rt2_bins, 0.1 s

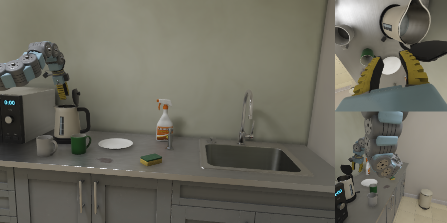R 540 255 1232, 19 23 -95, 17 95 26, 42. Base. Camera 711 -1386 1462, 25 95 -19, 97 -25 4

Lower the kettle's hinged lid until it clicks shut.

0 141 129 134 132 136 130 141 128 128 128
